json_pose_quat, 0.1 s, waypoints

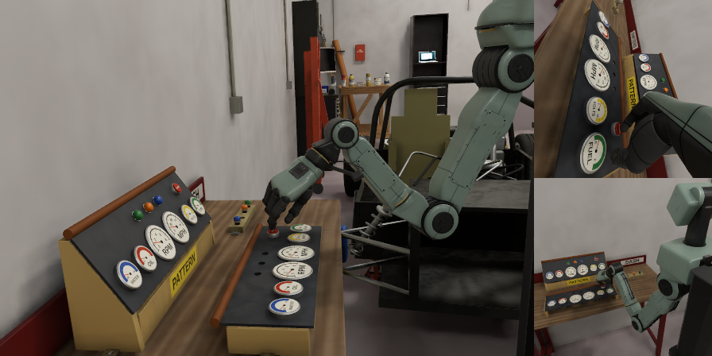R 649 102 87, 35 -33 -88, 71 71 1, 20, tips 19 29 148, 20 84 150, 8 52 89, -13 48 79. Base. Camera 629 1192 450, 5 -97 -23, -100 -3 -5
{"arm": {"position": [0.649, 0.102, 0.087], "rotation": [0.231, 0.373, 0.894, -0.089], "gripper": 0.020, "thumb": [0.019, 0.029, 0.148], "index": [0.020, 0.084, 0.150], "middle": [0.008, 0.052, 0.089], "ring": [-0.013, 0.048, 0.079]}, "base": [0.000, 0.000, 0.000]}

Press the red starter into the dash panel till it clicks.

{"arm": {"position": [0.650, 0.102, 0.079], "rotation": [0.231, 0.378, 0.892, -0.095], "gripper": 0.019, "index": [0.020, 0.083, 0.150], "ring": [-0.014, 0.049, 0.078]}}
